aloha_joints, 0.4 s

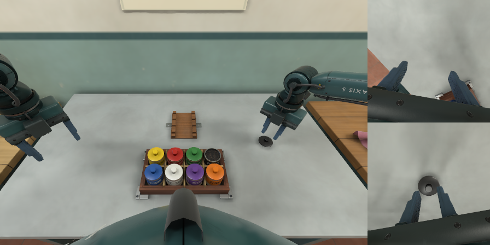R joints 96 53 -114 92 -86 71 -97, 489 -304 55, 0 0 -100, -70 -71 0, 32. L joints 109 76 -108 122 -86 87 -90, 367 325 148, 0 -1 -100, 71 -71 0, 80. Torso joints 418. Base. Head 0 46. Camera 110 0 497, 70 0 -72, 0 -100 0
[1.898, 1.322, -1.890, 2.125, -1.499, 1.524, -1.567, 0.73, 1.681, 0.917, -1.982, 1.604, -1.509, 1.247, -1.697, 0.29, 0.418, 0.000, 0.000, 0.000, -0.001, 0.801]

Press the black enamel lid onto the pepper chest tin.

[1.898, 1.322, -1.890, 2.125, -1.500, 1.524, -1.567, 0.73, 1.622, 0.898, -1.992, 1.577, -1.537, 1.191, -1.693, 0.29, 0.418, 0.000, 0.000, 0.000, -0.001, 0.801]
